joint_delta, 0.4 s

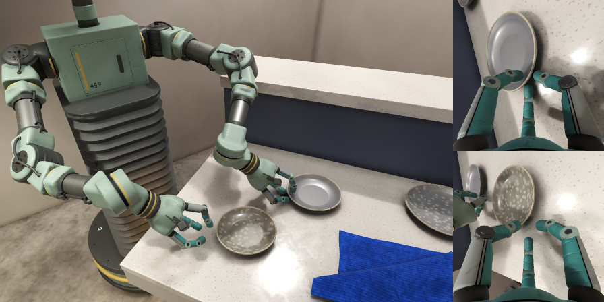R joints 63 11 -52 58 -125 79 -65, 665 32 58, 19 65 -74, -20 -71 -68, 30, tips 0 -23 146, 20 11 147, -20 11 147. L joints 89 23 -120 73 -153 97 -26, 655 320 21, 34 61 -72, 58 -74 -35, 21, tips 0 18 147, 16 -9 147, -16 -9 147. Torso joints 308. Camera 1131 -164 653, -70 42 -58, 53 85 -3

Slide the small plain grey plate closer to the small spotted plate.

R500500500500500500500501t500500500i500500500m500500500 L500500500500500500500485t500492500i493504500m507504500
